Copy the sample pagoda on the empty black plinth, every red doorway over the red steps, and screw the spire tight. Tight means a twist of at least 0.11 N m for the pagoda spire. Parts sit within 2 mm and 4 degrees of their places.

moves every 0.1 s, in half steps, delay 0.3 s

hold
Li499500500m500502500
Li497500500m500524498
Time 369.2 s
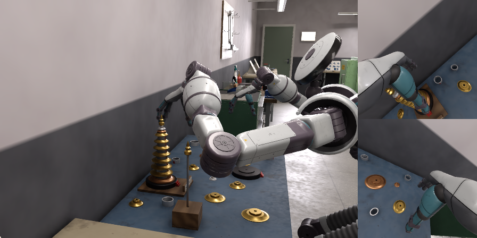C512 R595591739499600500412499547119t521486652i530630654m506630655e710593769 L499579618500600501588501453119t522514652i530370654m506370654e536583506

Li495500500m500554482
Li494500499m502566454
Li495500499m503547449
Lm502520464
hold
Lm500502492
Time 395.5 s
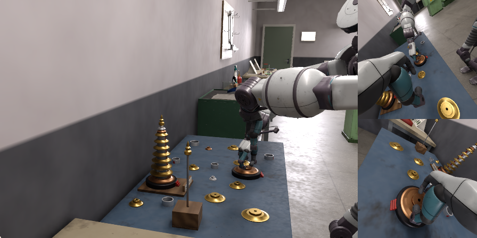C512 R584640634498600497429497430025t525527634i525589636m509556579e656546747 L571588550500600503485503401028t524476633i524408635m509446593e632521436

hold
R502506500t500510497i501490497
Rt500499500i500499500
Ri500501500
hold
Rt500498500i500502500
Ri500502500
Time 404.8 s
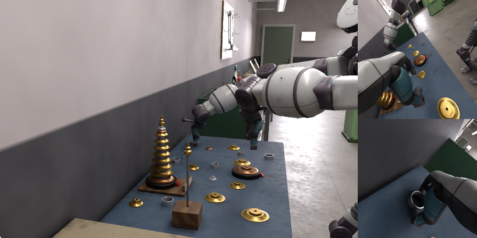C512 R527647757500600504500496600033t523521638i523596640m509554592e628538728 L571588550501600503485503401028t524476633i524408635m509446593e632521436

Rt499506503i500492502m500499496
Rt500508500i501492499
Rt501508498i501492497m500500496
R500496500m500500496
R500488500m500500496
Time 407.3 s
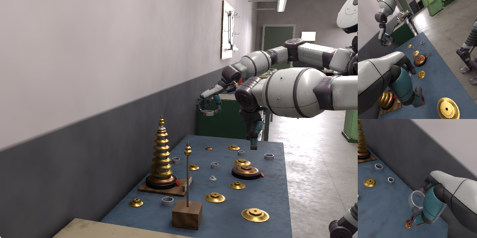C512 R544588709496600501401497488032t523522639i524594640m509556579e672500757 L571588550500600503485503401028t524476633i524408635m509446593e632521436

R534498400498434499500e478520495
R534502400498434499500e472530492 Le498496500
R534502400498434499500e462534488
R532500400496434499500e453532482
R535518404497432497500e446536478
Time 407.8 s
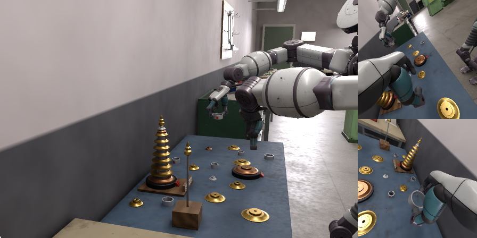C512 R553588685497600500421497439032t523522639i524594640m509556579e669502756 L571588550501600503485503401028t524476633i524408635m509446593e632521436

R530524409497432497500e438540471
R526542418497434497500e433548466
R526564424497434497500e427556461
R523574429498434499500e426558454
R523576431500434498500e424556446
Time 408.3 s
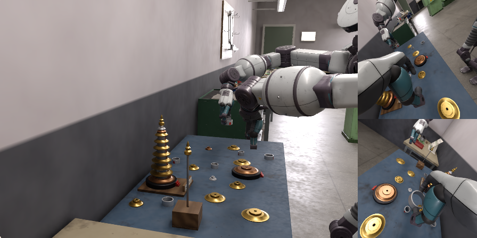C512 R562593658499600497476497403032t523522639i524594640m509556579e654513749 L571588550501600503485503401028t524476633i524408635m509446593e632520436

R522578433500436500500e422554438
R524582435500436498500e423554434
R522580437500436498500e426550429
R521576440502440500500e431546426
R517566449502452500500e443538433
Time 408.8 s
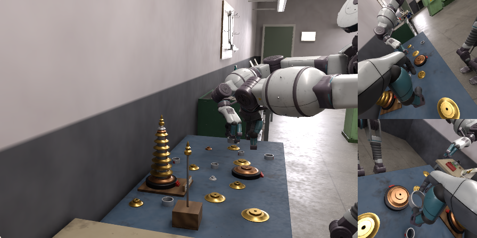C512 R569614640501600496536496407032t523522639i524594640m509556579e634528735 L571588550501600503485503401028t524476633i524408635m509446593e632520436

R514552462502464500500e459530448
R510534479500478500500e476520469
R504520491500490502500
hold
hold
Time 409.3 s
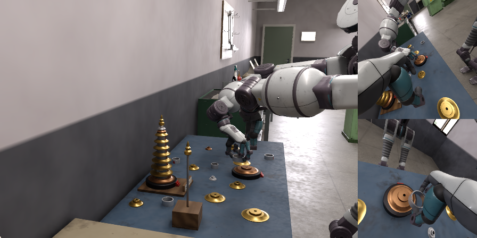C512 R573629629503600497569496427032t523522639i524594640m509556579e622536722 L571588550501600503485503401028t524476633i524408635m509446593e632520436

R500500500
hold
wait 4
R505502503500496498500
R512504506500492498500
R523508509500486500500
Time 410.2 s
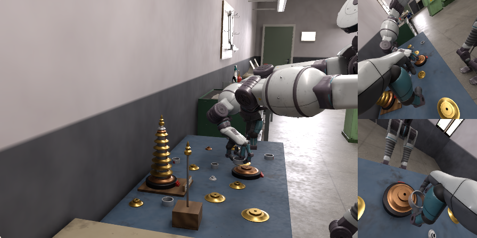C512 R573630628502600498570497429032t523522639i524594640m509556579e621538720 L571588550500600503485503401028t524476633i524408635m509446593e632520436

R529510512500482500500
R536512514500480500500
R534514515500480500500t499507498e503498503
R525516511502486500500
R513514505502492500500
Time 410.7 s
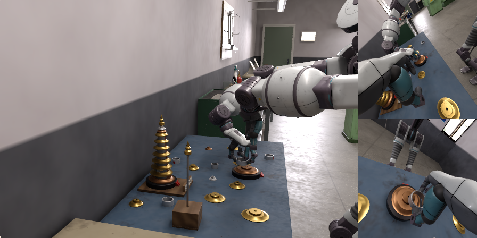C512 R579633631503600498579496439032t523522639i524594640m509556579e622539721 L571588550501600503485503401028t524476633i524408635m509446593e632520436

R509516502
R504516501
R502516501
R500516502
R500512500
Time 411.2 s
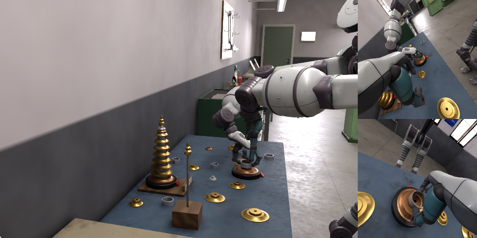C512 R583636633503600498583497445032t522522638i524594640m509556579e622539721 L571588550501600503485503401028t524476633i524408635m509446593e632520436

R500506500
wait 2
Rt501504500i501496500
Rt501500500i500500501
Rt500499501
Rt498499502i499501502
R500502500t498500503i499501503
Rt498499503i499501503
Rt497498505i499502505
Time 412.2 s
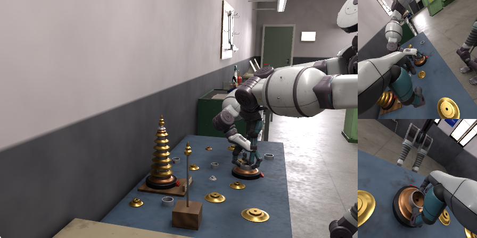C512 R583639633503600499583497445035t522520639i524595641m509556579e623541721 L571588550501600503485503401028t524476633i524408635m509446593e632520436

hold
Ri499503504
Rt498497502
Rt499496502i499504502
R498508500t500495502
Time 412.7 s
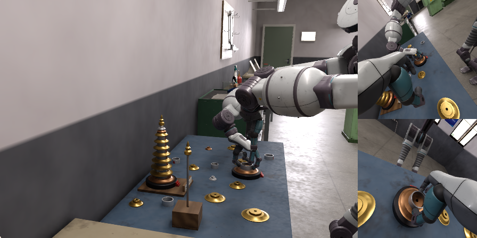C512 R583638633503600499583497445034t520521643i522596647m509556579e623541721 L571588550500600503485503401028t524476633i524408635m509446593e632520436

R498506500500506500500
R500502500500518500500t500495501i500504500
R500500500500532500500t500495500e522500526
R500500502498546499500i501500499e531496536
R499498502498558499500i500497498
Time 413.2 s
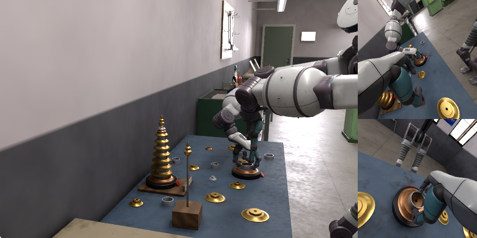C512 R583638633502600499580497440038t519519645i522600649m509556579e624541722 L571588550501600503485503401028t524476633i524408635m509446593e632520436

R500498502498564500500t501500500i500498498m500499504
R502498501498564500500m500499506e550492548
R500500502498558500500t502501500m500500507
R500498500499546502500m500500507
R501500498498532500500i500501500m500500507
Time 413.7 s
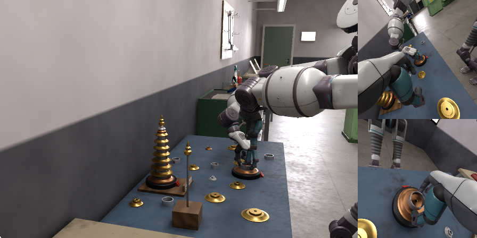C512 R583637633502600498546497411040t520516645i522598646m509555581e632540731 L571588550500600503485503401028t524476633i524408635m509446593e632520436

R500498498498518500500
Rm500500503
Rm500500502
hold
hold
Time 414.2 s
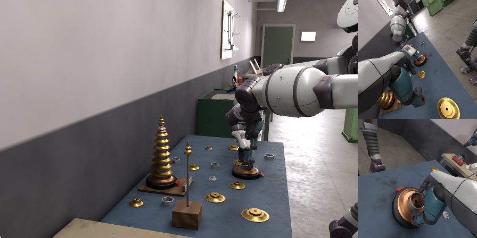C512 R583637633501600497517497401039t522517645i522599646m509554592e639538738 L571588550500600503485503401028t524476633i524408635m509446593e632520436

R500504502t501504494i501497494
R503506503t502505492i502495492
R502506501t502504492i502495492
R500504500t500500501i500499500
R500504500t499502502i500497502m500500499
Rt499506502i500494502m500499496
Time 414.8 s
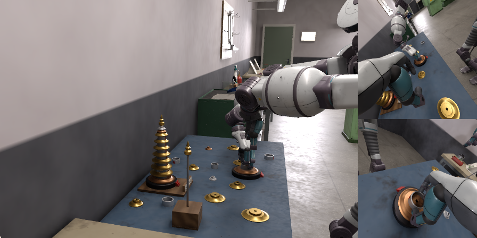C512 R583638633501600497517497402033t524521638i524595639m509554593e640539738 L571588550500600503485503401028t524476633i524408635m509446593e632520436

Rt501509499i501492499
Rt501508499m500500496
Rt501508498i501493497m500500496
R500500500500502500500m500500496
R500498500500510500500m500500496
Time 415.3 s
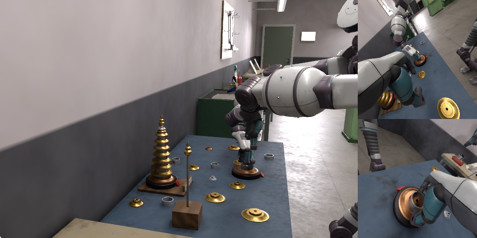C512 R583638633501600497517497402032t523522640i523594641m509554589e640539738 L571588550500600503485503401028t524476633i524408635m509446593e632520436

R500498500500518500500m500500496e509486510
R502498500500530500500
R502498500500540500500i501493499m500500496
R500498502500546502500e514464515
R500500502500546502500
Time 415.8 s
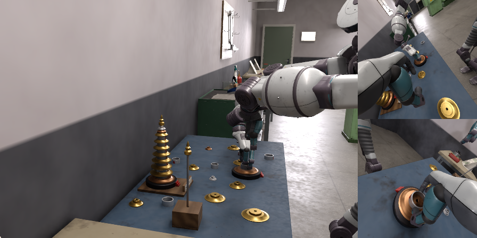C512 R583638633501600497504497400032t523522639i524594640m509554582e641537740 L571588550501600503485503401028t524476633i524408635m509446593e632520436

R500502500499536502500m500502499
R502506500498524500500e499476502
R502504500498512500500
R502504500500504500500
hold
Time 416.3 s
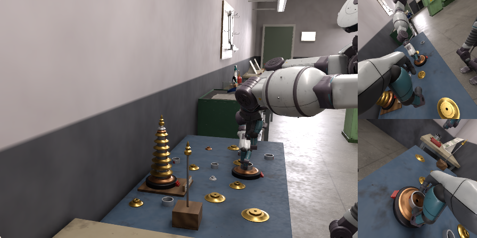C512 R583639633499600497471497404032t523522639i524594640m509555579e643529742 L571588550501600503485503401028t524476633i524408635m509446593e632520436

R500504500
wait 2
Rt501504499i500496499 L501510496502502500500
Rt499500500i500499500 L502524489
Rt500499501i500500501 L502548481502504500500
Rt500500502i500501502 L504568474500506500500
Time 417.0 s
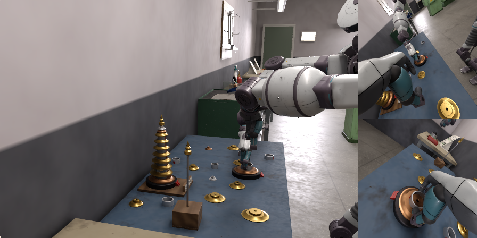C512 R583639633499600497468496405033t522522639i524594640m509556579e642527742 L571588550500600503485503401028t524476633i524408635m509446593e632520436

Rt499499503i499501503 L506588466500506500500
Rt499499504i499501503 L506598462500506500500
Rt498499505i499502506 L505602460500508500500
Rt498498505i499501504 L506600462500508500500
R500502502 L506598464500508500500
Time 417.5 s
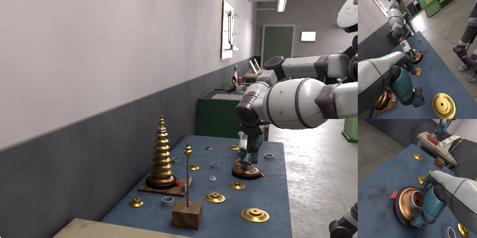C512 R583639633499600497468497405035t522521640i523596642m509556579e642527742 L572602544501600504481504402028t524476633i524408635m509446593e634522435

R500498502t498497502 L503590469500506500500
R499484502t499496502 L501574477498504500500
R499464506i500500499 L502556483499502502500e487506507
R506442517t501499500m500499505e528468522 L502532491
R516430533500502500500t502500499i500501500m500499507e544460531 L501514498
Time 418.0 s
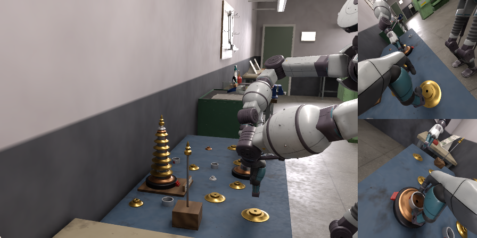C512 R584638633499600497468497405036t520520645i522598647m509556579e642526742 L573629535502600504475505403028t524476633i524408635m509446593e632527436

R523422554i500501500m500500507e570458545
R529418571i500501500m500500507e590466551 L502502501
R533414583500502498500m500499506e604470552
R534410586m500499505e615470551
R534412586e615474545
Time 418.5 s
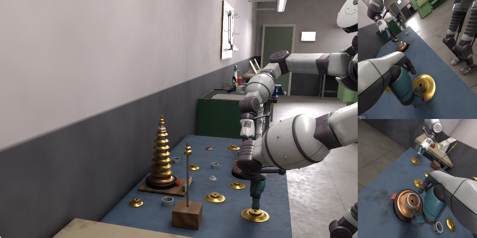C512 R586623640498600497467497406039t521517646i522598647m509555586e652518749 L573637532501600504474504404028t524476633i524408635m509446593e630528437

R535412588500502498500e612484533
R536420592e614486529
R539436598
R541458606501502498500
R542472611 L498498500500502500500
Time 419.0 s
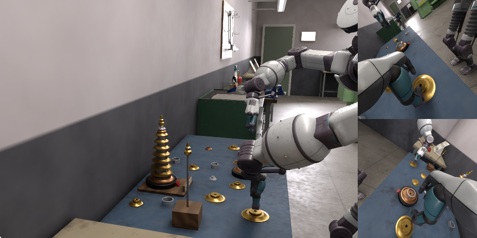C512 R596597665498600496465496406039t521517646i522599646m509554592e689511763 L573637532501600504474504404028t524476633i524408635m509446593e630528437

R548490618e604516505
R546498621501502498500e598516500
R542502611e585516497
R538504594
R526502568501500498500
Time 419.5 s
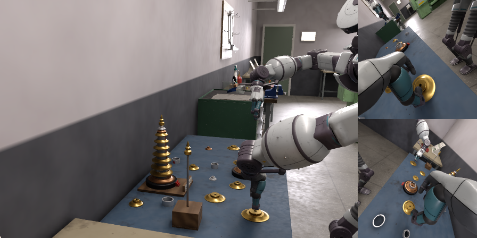C512 R607588691498600496464496407039t521517646i522599646m509554592e713515765 L573637532501600504473504404028t524476633i524408635m509446593e630529437

R516502542
R507502521
hold
hold
hold
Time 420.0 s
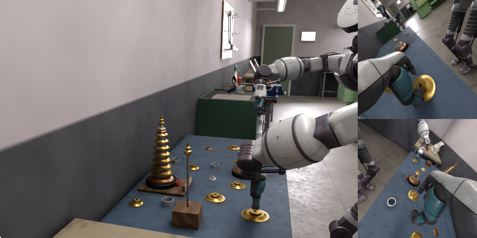C512 R616588712498600496463496407039t521517646i522599646m509554592e730518764 L573637532501600504473504404028t524476633i524408635m509446593e630528438

R500500500 L500504500
L500508500
L500516498
L498524499
L498528499
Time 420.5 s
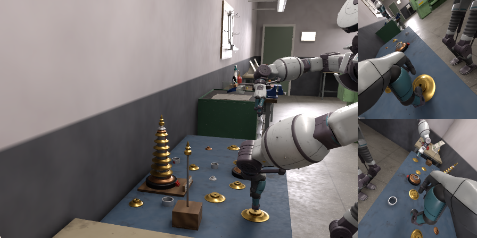C512 R616588713499600497463497407039t521517646i522599646m509554592e730518764 L573638532501600504473504404028t524476633i524408635m509446593e630529438

L500528498
L500524500
L500522500
L500518500
L500514500
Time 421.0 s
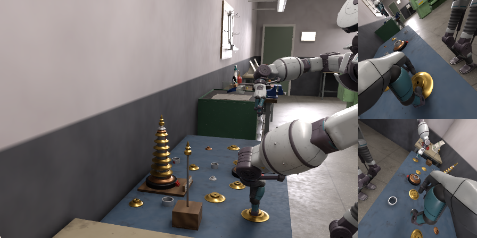C512 R616588713499600497463497407039t521517646i522599646m509554592e730518764 L573643532501600504473504404028t524476633i524408635m509446593e628530439

L500510500
L500512500
hold
hold
L501502498t500497501
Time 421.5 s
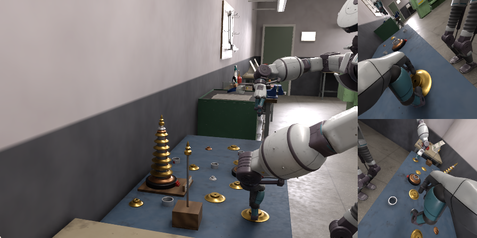C512 R616588713499600497463497407039t521517646i522599646m509554592e730518764 L573647532501600504473504404028t524476633i524408635m509446593e626532440

L501494498t500496500
L501494498t500495500
Lt500496500
Lt500499500
Lt501496499i501506499m500500499
Lt501489496i502513496m500501496
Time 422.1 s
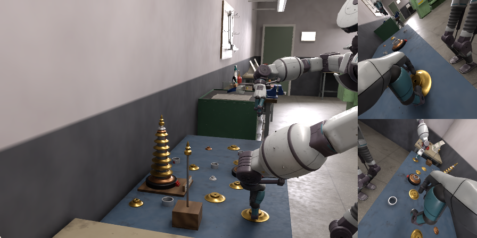C512 R616588713499600497463497407039t521517646i522599646m509554592e730518764 L573646532501600504473504404024t524472633i524408635m509446593e627531439

Lt502483494i503517493
Li503515494m500500496
Lt502481494i503517493m500500496
Lm500500496
Lm500500496
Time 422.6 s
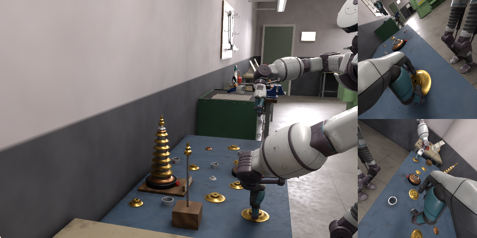C512 R616588713499600497463497407039t521517646i522599646m509554592e730518764 L573646532501600504473504404021t524471633i525411635m509447589e627531439

Lm500500496
hold
Lm500500497
hold
Lm500499498
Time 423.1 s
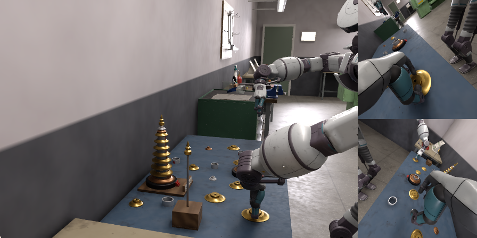C512 R616588713499600497463497407039t521517646i522599646m509554592e730518764 L573646532501600503473503404021t525470634i525411635m509446583e627531439

hold
Lm500498498
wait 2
L500494500
L500488502
L500476508500498500500
L498464517500496500500
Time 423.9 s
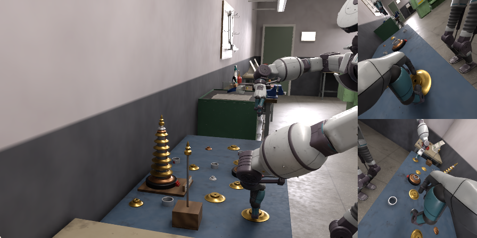C512 R616588713499600497463497407039t521517646i522599646m509554592e730518764 L573646532501600503473503404022t525470634i525411635m509444578e627531439

L497458542500492500500
L499458568500490500500
L497466595500486500500
L496472614502482500500e448504533
L496476624502480500500e438504541
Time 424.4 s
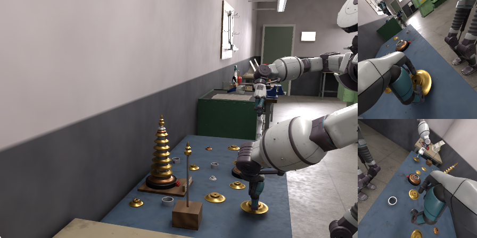C512 R616588713499600497463497407039t521517646i522599646m509554592e730518764 L573638540501600503478503403022t525470634i525411635m509444578e627530440

L498476624500480502500e437506545
L498476624500480502500e432504553
L498476624502480501500e428500560
L498474626502480501500
L498476624500480502500
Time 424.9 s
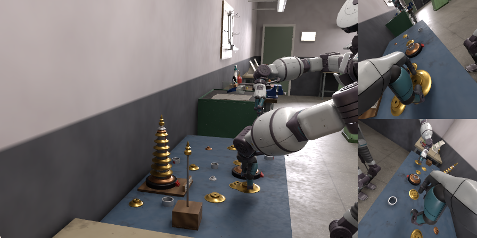C512 R616588713499600497463497407039t521517646i522599646m509554592e730518764 L572632571501600503495503400022t525470634i525411635m509444578e610532451

L496474626500480502500
L496476624502480501500
L497478622502482501500e440524586
L496480614502482501500e446526586
L497486595502484501500e459528573
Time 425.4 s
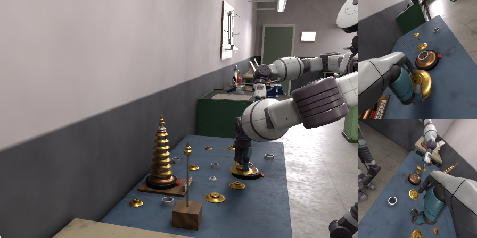C512 R616589713499600497463497407039t521517646i522599646m509554592e730518764 L571626604501600503513503401022t525470634i525411635m509444578e591535471

R500500500 L500496570500488502500e474528555
L497500540e485518534
L498502517e495510513
L500504502502498501500e500506502
hold
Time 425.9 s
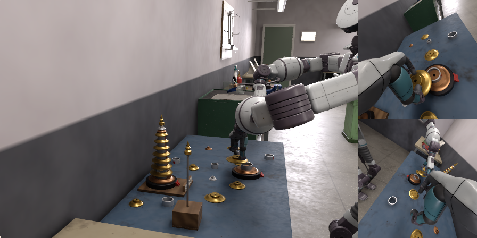C512 R616588713499600497463497407039t521517646i522599646m509554592e730518764 L571624627500600503525503403022t525470634i525411635m509444578e581541488

hold
hold
hold
hold
Lt501481491
hold
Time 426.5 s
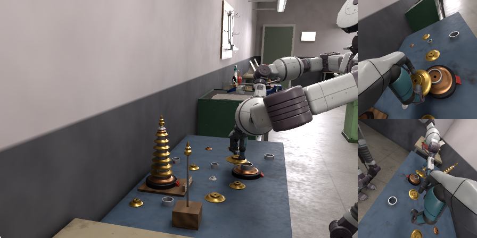C512 R616588713499600497463497407039t521517646i522599646m509554592e730518764 L571625627500600504525504403022t525470634i525411635m509444578e581542489

L500496500498500500500
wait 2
L507498503
L513500505
L525504513
L535506519
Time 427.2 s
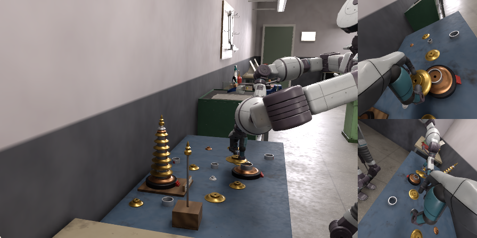C512 R616588713499600497463497407039t521517646i522599646m509554592e730518764 L571625627499600503525503403022t525470634i525411635m509444578e581542489

L544508521
L546510520
L537512518
L527514512
L516514509
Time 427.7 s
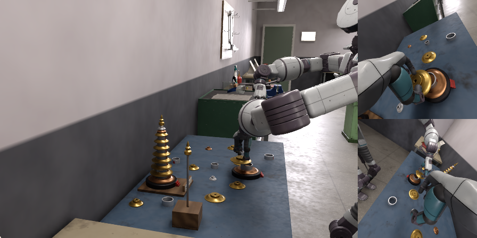C512 R616589713499600497463497407039t521517646i522599646m509554592e730518764 L579627631500600503525503403022t525470634i525411635m509444578e581547492

L509514504
L502514501
L502512500
L502510500
L500506500
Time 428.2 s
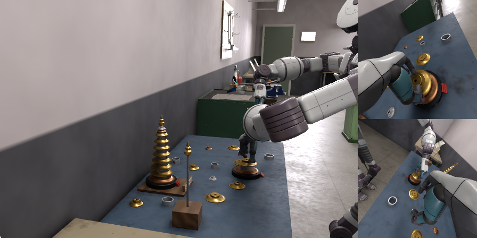C512 R616588713499600497463497407039t521517646i522599646m509554592e730518764 L584632633499600503525503403022t525470634i525411635m509444578e581552495

hold
hold
hold
R488504494500502500500t501501500i500499500 L500506500t500491497i501509497
R476508487500504500500t501504500i501496500m500500499 Lt500499500i500501500
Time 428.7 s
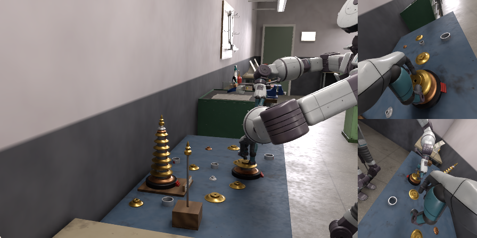C512 R616588713499600497463497407039t521517646i522599646m509554592e730518764 L584633633499600503525503403022t525470633i525411635m509444578e582553495

R453516474500504500500t501500500i500499500m500500501 Lt500501500i500499500
R432524462500506500500t500502500i500497500m500500499e421482506
R413532452500508500500t500504499i500496499m500500496 Lt500502500i500498500
R404534448500508502500t500506499i500495499 Li500498500
R401536443500508502500i500496499m500500496 Lt500505501i499496502
